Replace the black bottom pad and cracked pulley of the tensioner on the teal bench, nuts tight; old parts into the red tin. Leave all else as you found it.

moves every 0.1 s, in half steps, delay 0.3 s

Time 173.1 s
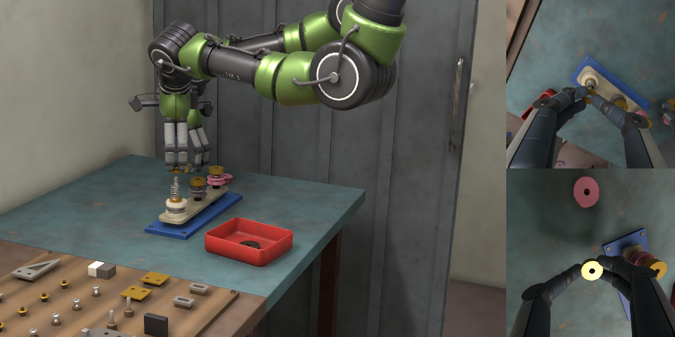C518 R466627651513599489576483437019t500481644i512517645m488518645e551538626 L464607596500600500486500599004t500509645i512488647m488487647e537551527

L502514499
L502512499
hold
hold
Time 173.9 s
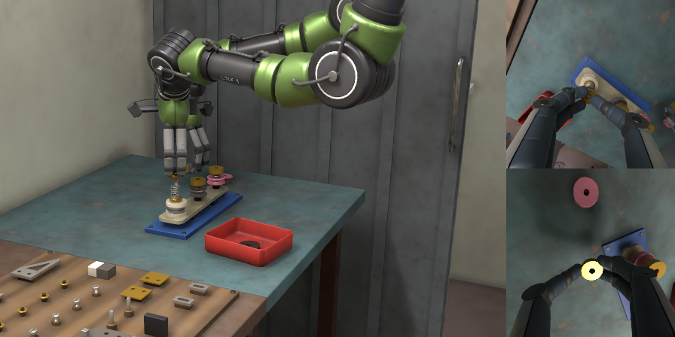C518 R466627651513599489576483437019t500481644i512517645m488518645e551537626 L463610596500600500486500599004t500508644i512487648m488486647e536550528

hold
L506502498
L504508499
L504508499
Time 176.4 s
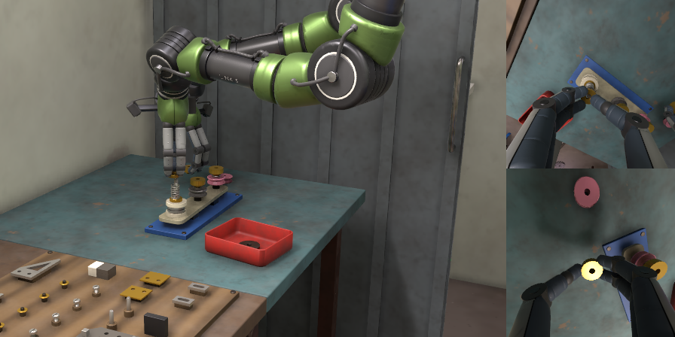C518 R466627651513599489576483437019t500481644i512517645m488518645e551538626 L463609596500600500486500599004t500508644i512487648m488486647e536551528

hold
L502500499
L504494499
L504494502
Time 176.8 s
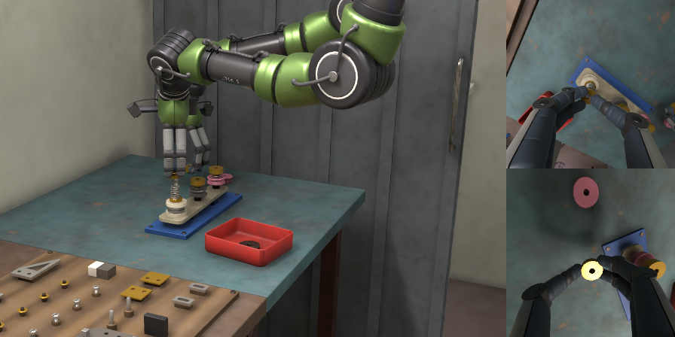C518 R466627651513599489576483437019t500481644i512517645m488518645e551537626 L463610596500600500486500599004t500508644i512487648m488486647e536551528

L505494503
L505502503
L506508500
L504510499
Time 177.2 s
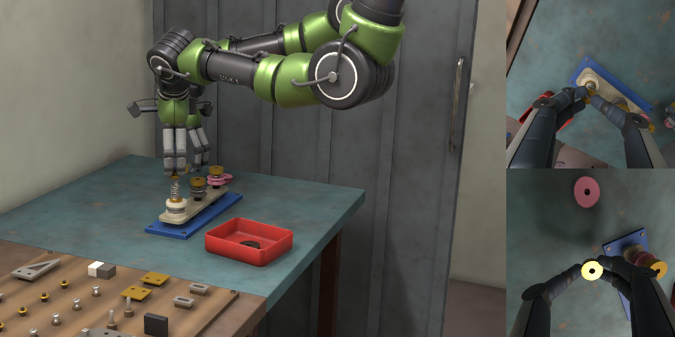C518 R466627651513599489576483437019t500481644i512517645m488518645e551538626 L463610596500600500486500599004t500508644i512487648m488486647e536551528

hold
hold
hold
hold
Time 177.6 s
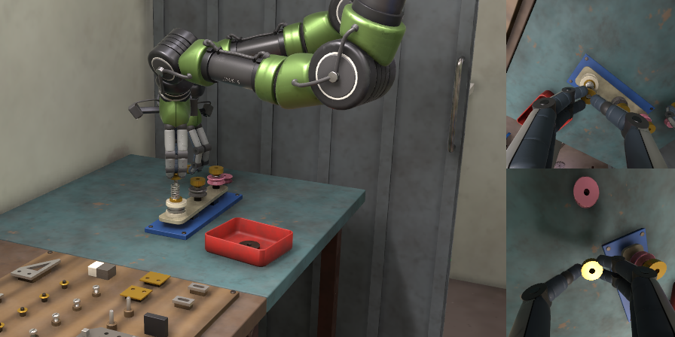C518 R466627651513599489576483437019t500481644i512517645m488518645e551538625 L464611596500600500486500599004t500508644i512487648m488486647e536551528

L502508499
Rm500477490 L502518499t500473483i500526486
L502520499t500482489i500519490m500519491
Lt500498497i500505496m500505496
Lt500511501i500494499m500496499
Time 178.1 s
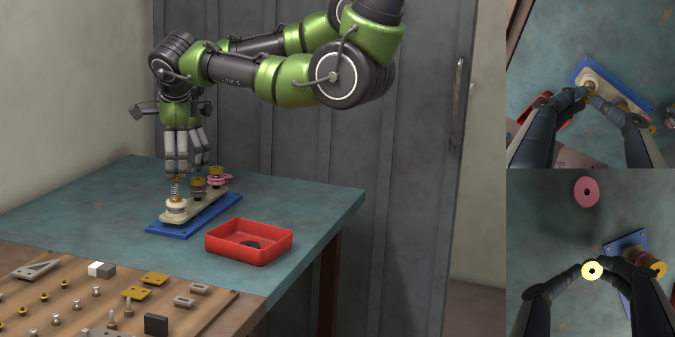C518 R466627651513599489576483437019t500481644i512517645m488518645e551538626 L464612596500600500486500599004t500508644i512487648m488486647e536551528

Lt500512502i500492500m500494500
Lt500512502i500491500m500493501
Lt500505501i500496500m500496501
Li500499500
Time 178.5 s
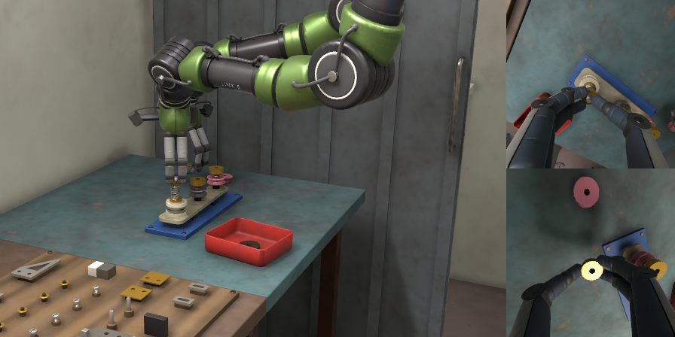C518 R466627651513599489576483437019t500481644i512517645m488518645e551538626 L464614596500600500486500599006t500510643i512488646m488486646e536551528

hold
hold
R503472492500498500500 L502472496500498500500
R502446480500496500500 L498444491
R500424457500492500500 L484426472500492500500
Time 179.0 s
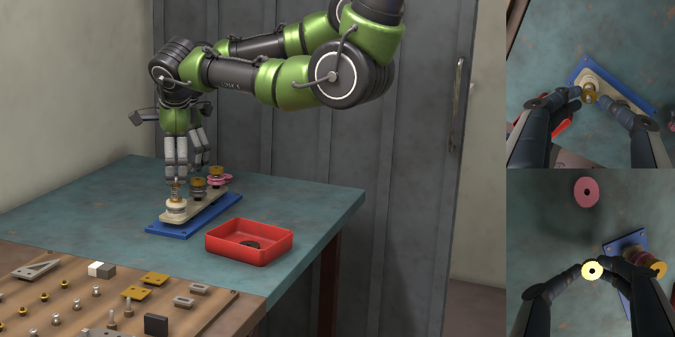C518 R466627651513599489576483437019t500481644i512517645m488518645e551538626 L464614596500600500486500599024t500521645i512480646m488480647e536551528

R502420435500488500500 L468426451500486500500t500504500i500496500m500496500
R500422411500482500500 L449438422500480500500t500511500i500489500m500489500
R498430391500478500500t500531483i500474487m500473487 L435454403500474500500
R497442376499474498500t500534480i500471485m500470485 L425476391500472500500
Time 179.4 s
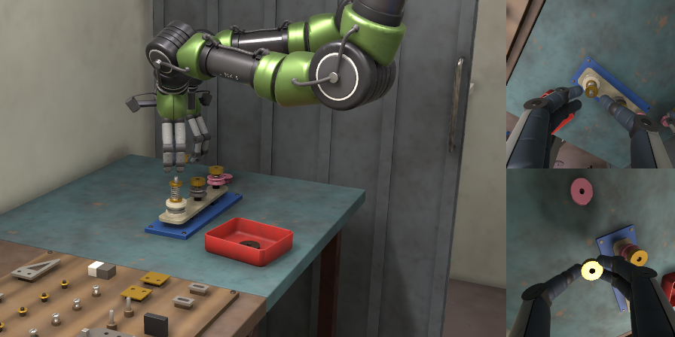C518 R466618647513599489578483439019t500481644i512517645m488518645e554540624 L462605594500600500484500599024t500521645i512480646m488480647e537551527

R497452371499472498500t500538476i500468482m500467482 L426494392500472500500
R497464368499472498500i500469483 L439516410500476500500
R499476367500472500500 L457532434498482501500
R499488369500472500500 L477528461
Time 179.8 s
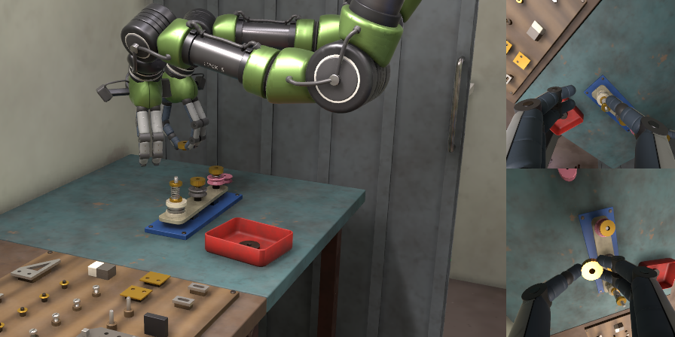C518 R465606626515599492586483452019t500482643i512517644m488518645e558543615 L449598575500600501467499595045t500532646i512470646m488470647e533551523

R499502379500474500500
R498520409499482498500 L500504494498498501500
R500534442499488498500 L503500500
R501528473
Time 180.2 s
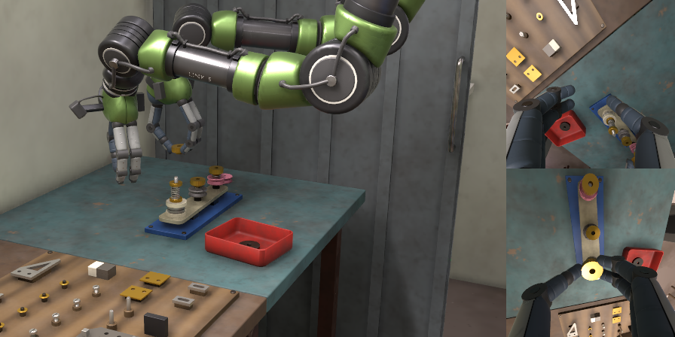C518 R464603606516599494592483465018t500482643i512517644m488518645e558544609 L443603567500600500460500592045t500532646i512469646m488469647e532550521

hold
R503504497t500533481i500472486m500471485
R503500500498500501500t500528486i500476489m500475489
Rt500526488i500478490m500477490
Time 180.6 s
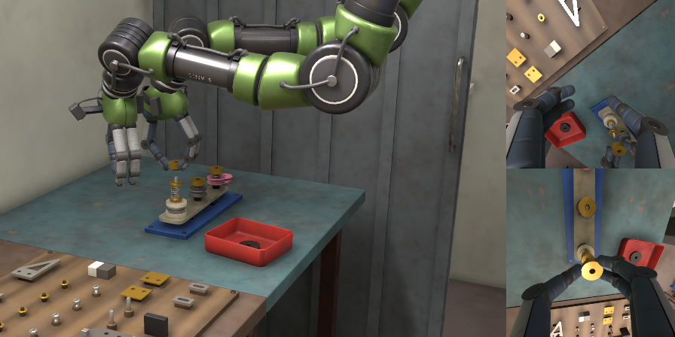C518 R463608596517598495594482472018t500482643i512517644m488518645e556542605 L443603567500600500460500591045t500532646i512469646m488469647e532550521

hold
hold
hold
R503498503
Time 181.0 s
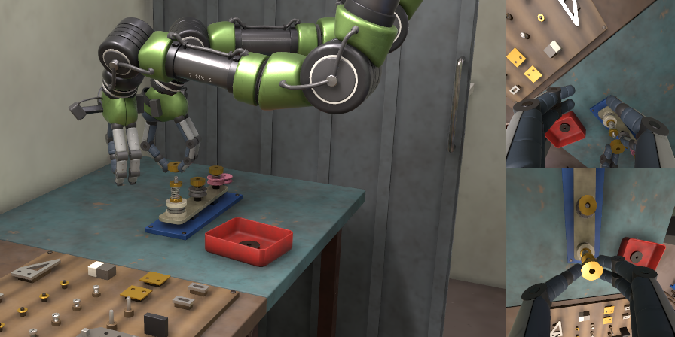C518 R463609596517598495594482472019t500481644i512517644m488518645e556542605 L443603567500600500460500591045t500532646i512469646m488469647e532550521

L503498503
hold
R504498502
L503498500
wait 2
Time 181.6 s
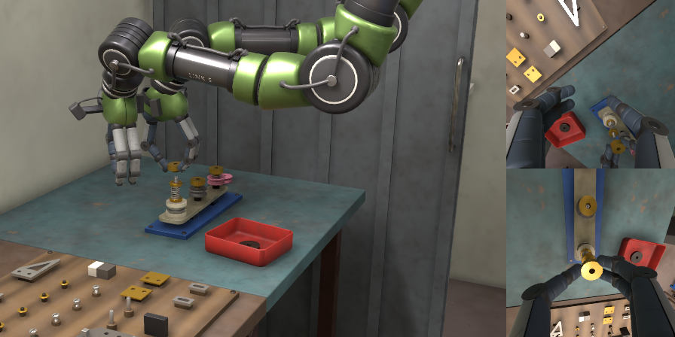C518 R463609596517598495594482472019t500481644i512517644m488518645e557542605 L443603567500600500460500591045t500532646i512469646m488469647e532550521

R503502500
R503506497
R503510497
R502512499
R503516500
R503518500
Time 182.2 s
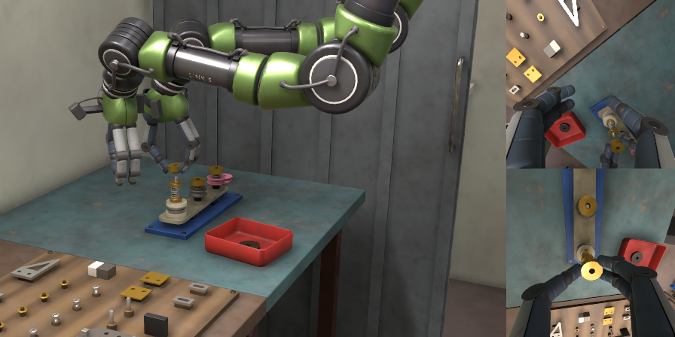C518 R464609596517598495594482472019t500481644i512517644m488518645e557542605 L443603567500600500460500591045t500532646i512469646m488469647e532550521

R504514502
hold
hold
Rt500530484i500475488m500473487
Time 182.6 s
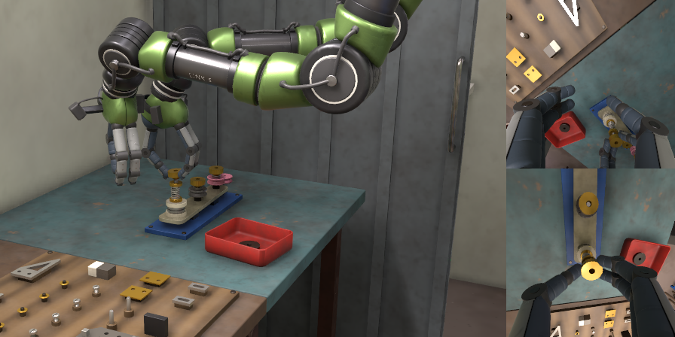C518 R463612596517598495594482472019t500481644i512517644m488518645e556542605 L443603567500600500460500591045t500532646i512469646m488469647e532550521

Rt500534480i500471485m500470484
Rt500538476i500468483m500467482
R506500500500528500500t500537477
R507500502499576498500
R508500503499618498500
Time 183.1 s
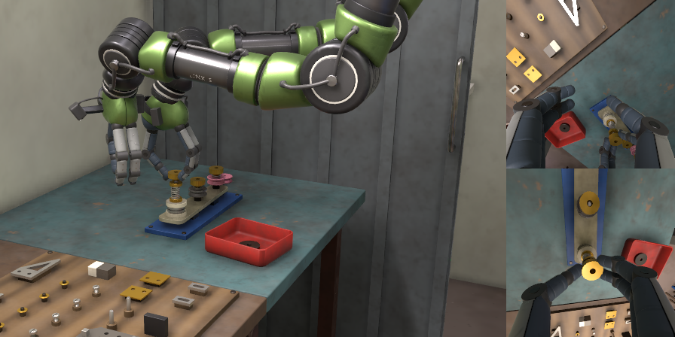C518 R463613596516599495594483472019t500482643i512517645m488518645e556542605 L443603567500600500460500591045t500532646i512469646m488469647e532550521

R508500503499642498500
R510500502502650499500
R510500502502652499500
R510500502502654499500
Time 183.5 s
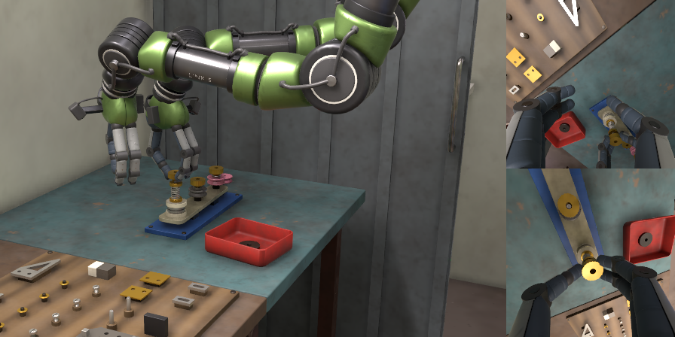C518 R464613596513598487573482434018t500482643i512517645m488518645e555541604 L443603567500600500460500591045t500532646i512469646m488469647e532550521

R510500499502654499500
R510500499500654497500
R509500498499652498500
R509500498499652498500
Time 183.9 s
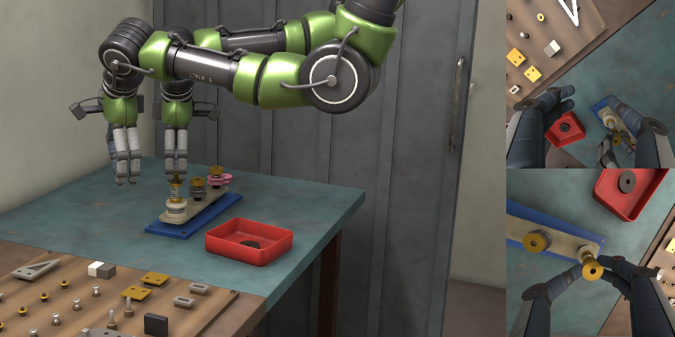C518 R464613596498598482494482402018t500482643i512517645m488518645e549537603 L443603567500600500460500591045t500532646i512469646m488469647e532550521

R507500496499652498500
R506500498499652498500t500536478i500468482m500466481
R505500496499652498500
R505500496497652500500
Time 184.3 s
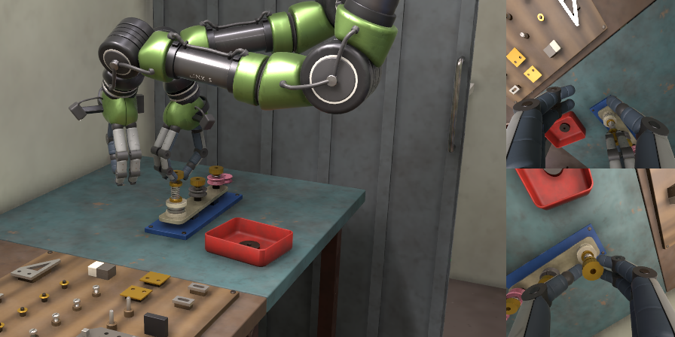C518 R465613596484598492414482453018t500483643i512517645m488518645e542531603 L443603567500600500460500591045t500532646i512469646m488469647e532550521

R503500497497652500500
R503500497498652501500
R502500499498654501500
R502500499498654501500
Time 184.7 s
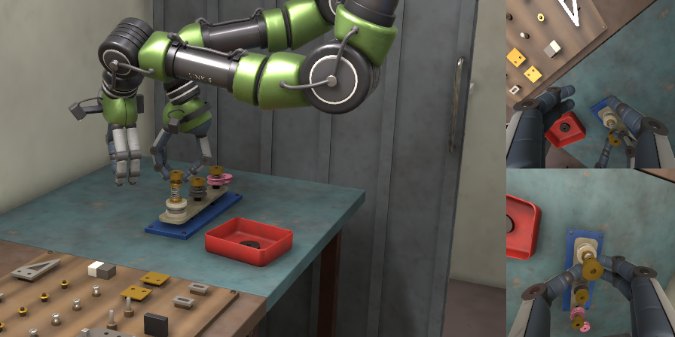C518 R465613595483598506405482527018t500483643i512518645m488518645e540530605 L443603567500600500460500591045t500532645i512469646m488469647e532550521

R500500500498654501500
R501500502498654501500
R500502503500654503500
R501502504500654503500
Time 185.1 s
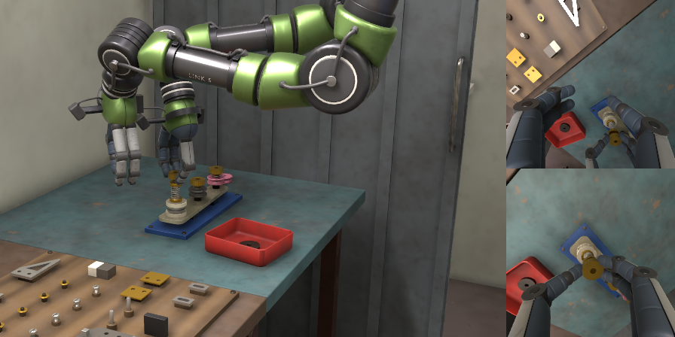C518 R464613595494598517462482591018t500483643i512518645m488518645e545534607 L443603567500600500460500591045t500532646i512469646m488469647e532550521

R501500504500652503500
R501502504500630503500t500520491i500482492m500481492
R503502503500592503500t500501500i500499500m500499500
R504500502500552503500t500499500i500501500m500501500
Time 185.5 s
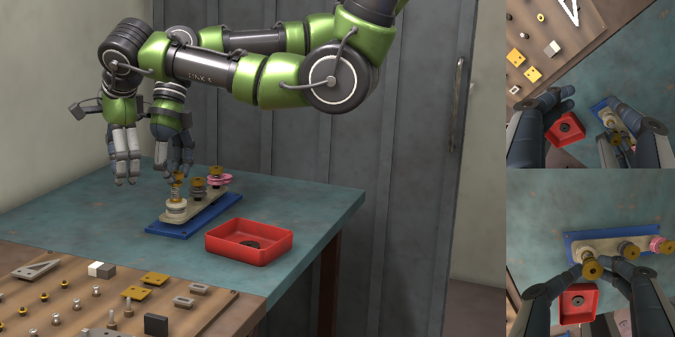C518 R464613595510598516547482586018t500482643i512517645m488518645e551539608 L443603567500600500460500591045t500532646i512469646m488469647e532550521

R506502500501524502500t500498500i500503500m500503500
Rt500498500i500503500m500503500
Rt500498500i500503500m500503500
R501498502501500502500
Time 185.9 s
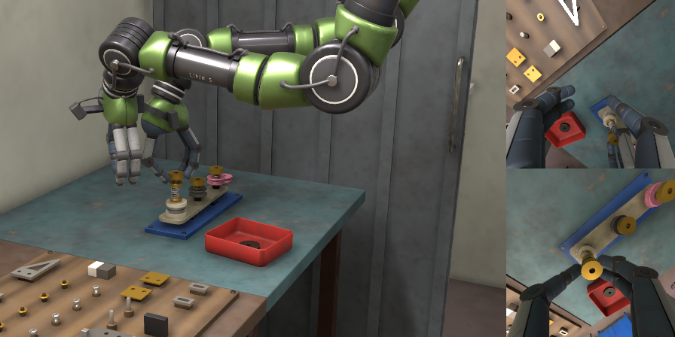C518 R464613595515598508584483551023t500479644i512519645m488520646e555542607 L443603567500600500460500591045t500532646i512469646m488469647e532550521

hold
R501496502501492502500m500501500
R503494500500450500500t500498500i500502500m500503500
R502492499500402500500t500497501i500503501m500503501
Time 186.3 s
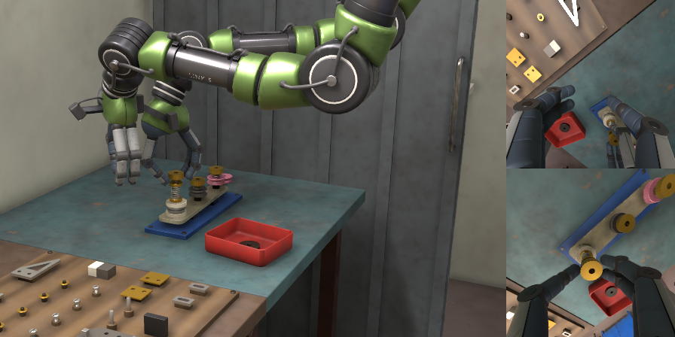C518 R464614595515598509585482549029t500477644i512522645m488522646e556542607 L443603567500600500460500591045t500532646i512469646m488469647e532550521

R502492499500368500500
R503494497498354501500
R503496497498348501500t500499501i500502501m500501500
R506496498498348501500t500499501
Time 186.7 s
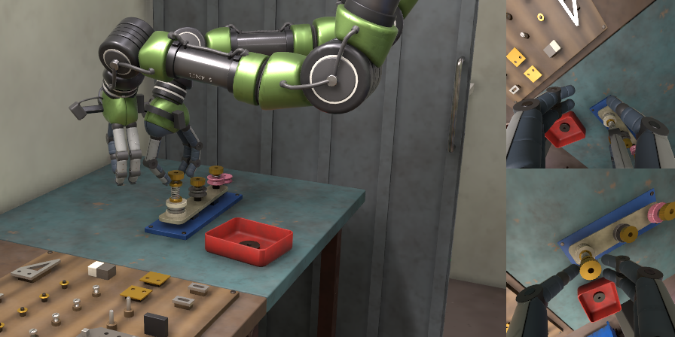C518 R464613595512598514564482575033t500475644i512524646m488525646e555541607 L443603567500600500460500591045t500532646i512469646m488469647e532550521

R507496499499348498500t500498501m500501500
R507496502499348498500i500501500
R507498502499348498500
R507498502499348498500
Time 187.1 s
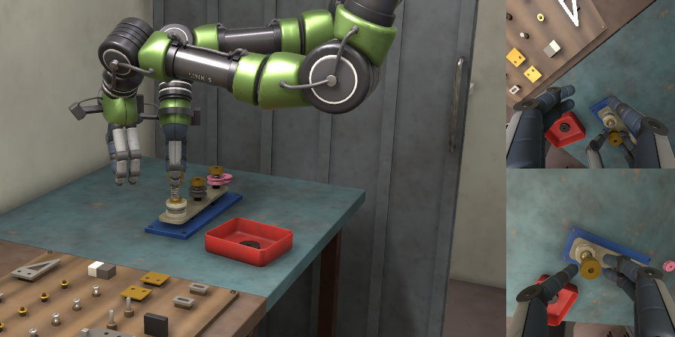C518 R464613595496598518482481597036t500473645i512526647m488526646e549538608 L443603567500600500460500591045t500532646i512469646m488469647e532550521

R505498503500350497500
R507496505502350499500
R505496506502348499500
R504496505502348499500
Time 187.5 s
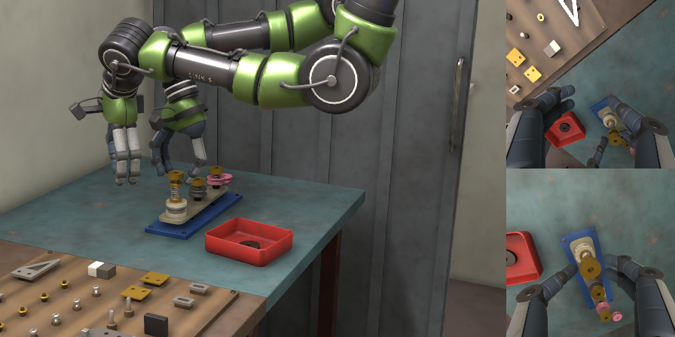C518 R464613595483598508413482546038t500472646i512527647m488526646e542532606 L443603567500600500460500591045t500532646i512469646m488469647e532550521

R501496504502348499500
R501498504502348499500
R501498504502348499500
R501498504502348499500
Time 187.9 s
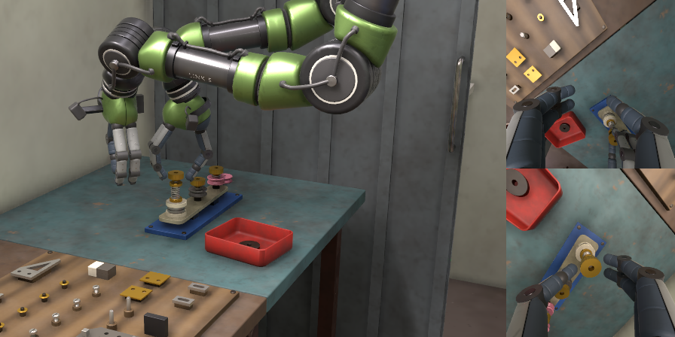C518 R464612596484598491415482451038t500472646i512527647m488526646e541531603 L443603567500600500460500591045t500532646i512469646m488469647e532550521

R500498503503348500500
R500498503503348500500
R498498501501348502500
R498498501501350502500
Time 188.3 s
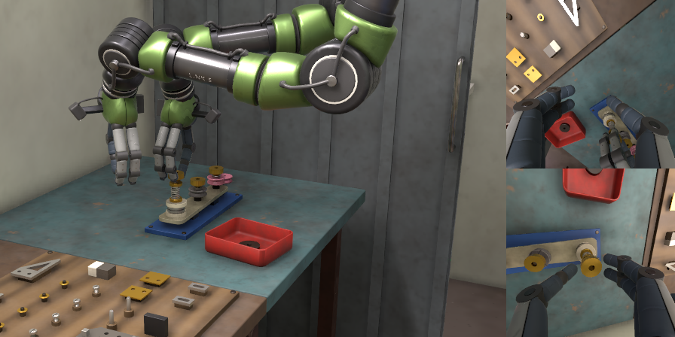C518 R464612596495598482474482405038t500472646i512527647m488526646e545534602 L443603567500600500460500591045t500532646i512469646m488469647e532550521

R500500500501350502500
R499498498501356502500t500505500i500496500m500496500
R499498498501388502500t500511500i500489500m500489500
R500498500501428502500t500512497i500491498m500491498
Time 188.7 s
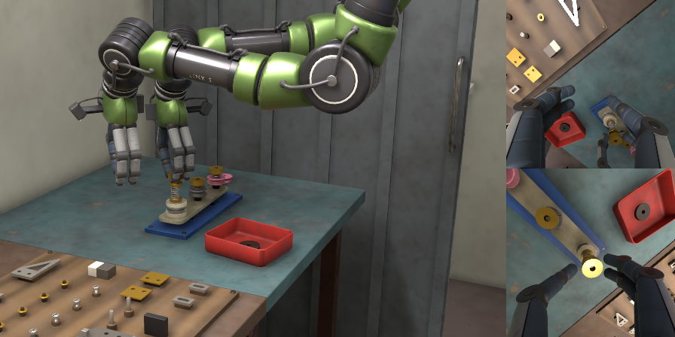C518 R463612596511598485558482420038t500472646i512527647m488526646e551539603 L443603567500600500460500591045t500532646i512469646m488469647e532550521

R501498502500466503500t500503500i500498500m500498500
Rt500507498i500493498m500494498
Rt500525489i500478492m500479493
Rt500538475i500466483m500466484
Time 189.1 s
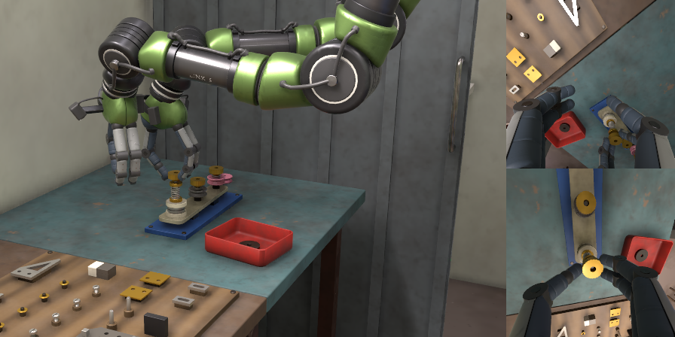C518 R463612596517598495594483470024t500480645i512521647m488521646e555542605 L443603567500600500460500591045t500532646i512469646m488469647e532550521

R501498502500500500500t500541470i500463480m500463480
Rt500540472i500463480m500463480
Rt500538473
R504496502500526500500
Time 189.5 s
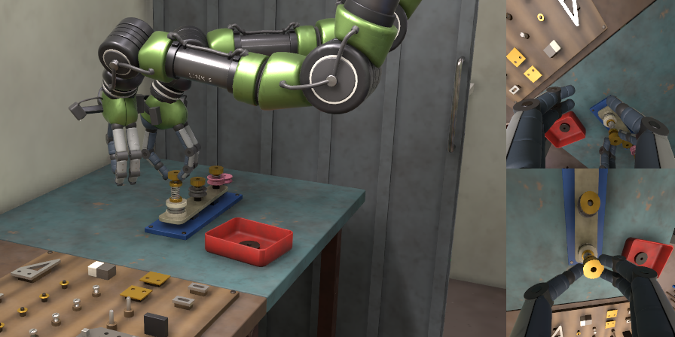C518 R463613596516599495594483471019t500484644i512520646m488520646e556542605 L443603567500600500460500591045t500532646i512469646m488469647e532550521

R505496503500574500500
R507496505500618500500
R508496503500642500500
R508496503500650500500
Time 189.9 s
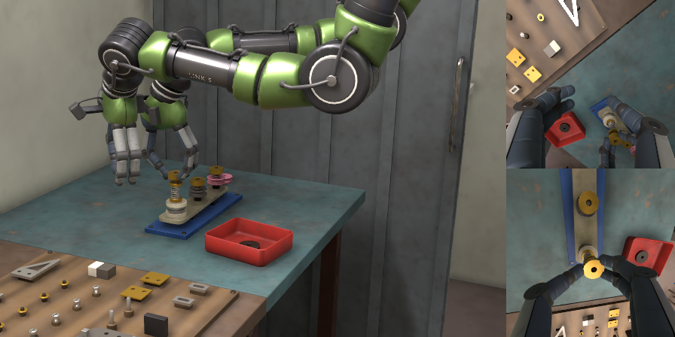C518 R463613596516599494592483464018t500484643i512520646m488520646e556542605 L443603567500600500460500591045t500532646i512469646m488469647e532550521

R510496502501652502500
R508496501501652502500
R509496498502652499500
R507496496499652498500
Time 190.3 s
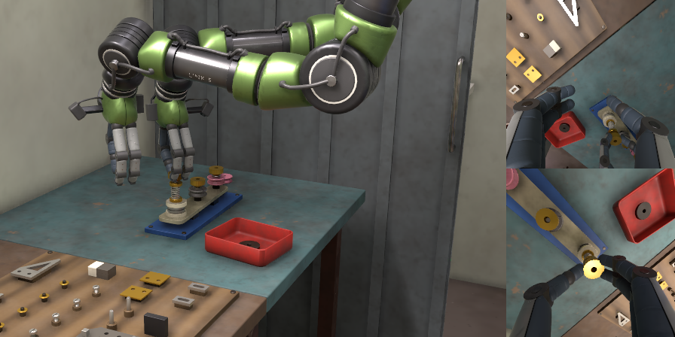C518 R464613596506598483537482409018t500484643i512519646m488519646e552539603 L443603567500600500460500591045t500532646i512469646m488469647e532550521

R505496496499654498500
R503496495500654500500
R503496495499652498500
R500496494499652498500
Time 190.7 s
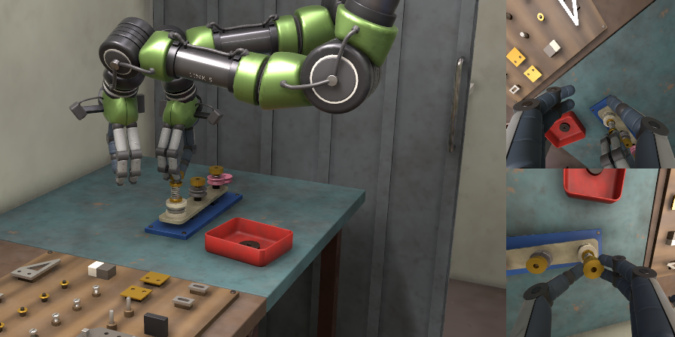C518 R465613596491598484453482414018t500484643i512519646m488519646e545534602 L443603567500600500460500591045t500532646i512469646m488469647e532550521

R499496496499652498500
R498496494499654498500
R496496495498654501500
R495496497498654501500
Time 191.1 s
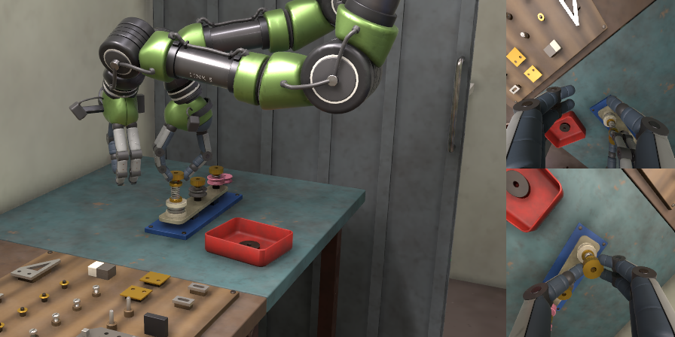C518 R465613596482598498403482483018t500484643i512519646m488519646e541531604 L443603567500600500460500591045t500532646i512469646m488469647e532550521

R496496498497652503500
R494496500497654503500
R493496501497654503500
R494496502497654503500
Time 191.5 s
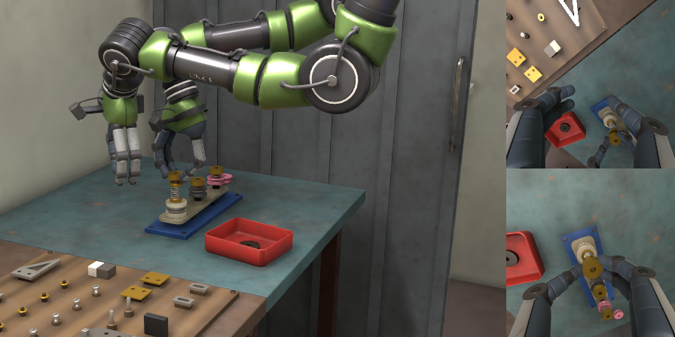C518 R465613595487598513426482565018t500483643i512518646m488518646e542532606 L443603567500600500459500591045t500532646i512469646m488469647e531550521

R495496504498654504500
R494496505500654503500
R495496507500652503500
R497496505500630503500t500522490i500480492m500480492
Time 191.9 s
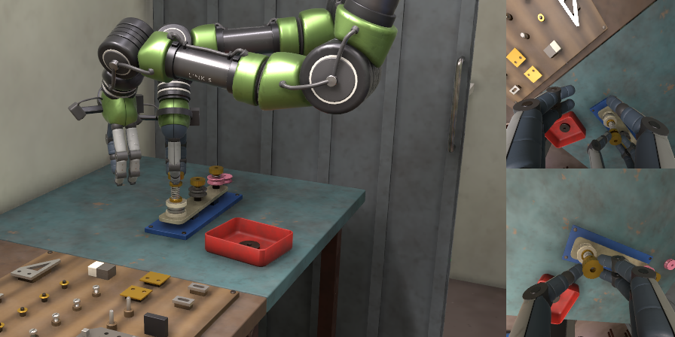C518 R464613594502598518505482598018t500483643i512518646m488518646e548537608 L443603567500600500459500591045t500532646i512469646m488469647e531550521

R500496506498592504500t500499500i500499500m500499500
R501496504500552503500t500499500i500501500m500501500
R500496503500524503500t500498500i500503500m500502500
Rt500498500i500504500m500503500
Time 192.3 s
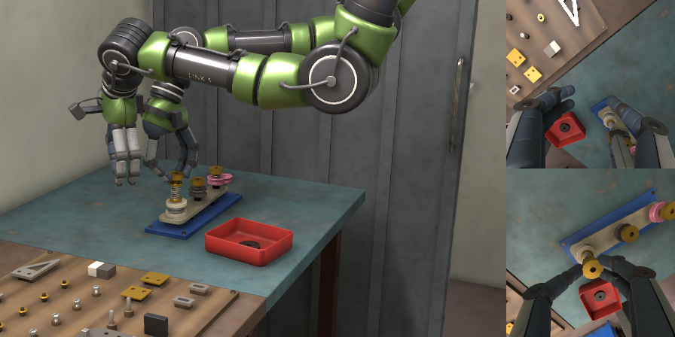C518 R463613595515598511576482562019t500482644i512518646m488519646e554541607 L443603567500600500460500591045t500532646i512469646m488469647e532550521

Rt500495500i500507500m500506500
Rt500493501m500506500
Rt500495501
Rm500502500
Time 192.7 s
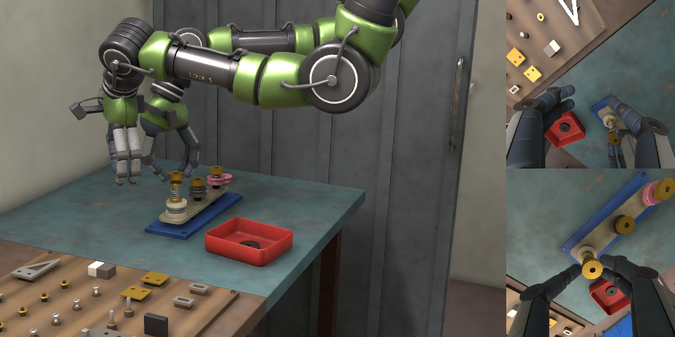C518 R463612595515599508585483549027t500478644i512522647m488522647e555542607 L443603567500600500460500591045t500532646i512469646m488469647e532550521

hold
hold
R504498499
Rt500499501
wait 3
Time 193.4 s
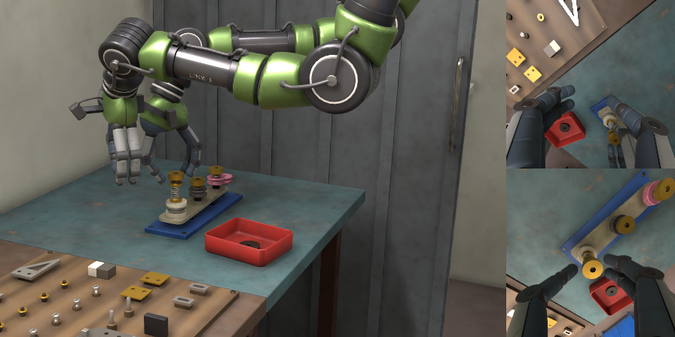C518 R463612595515599509585483549037t500473645i512527647m488527647e556542607 L443603567500600500460500591045t500532646i512469646m488469647e532550521

R506500500502450499500
R507502499502400499500
R506502498500364500500
R505500496498352501500
R506498498498350501500
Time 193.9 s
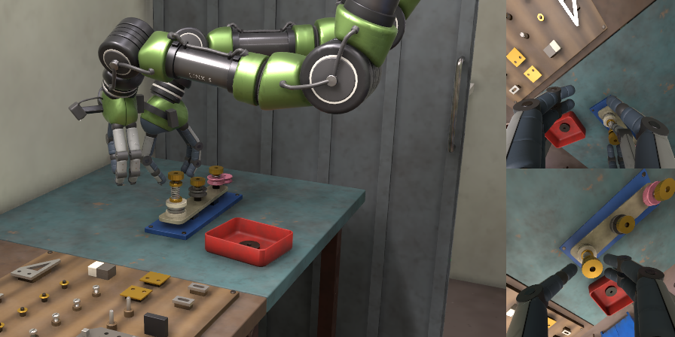C518 R463612595515598510582482554038t500472646i512527647m488527647e555542607 L443603567500600500460500591045t500532646i512469646m488469647e532550521

R507498499497348500500
R507498499499348498500
R507496502499348498500
R507496502499348498500
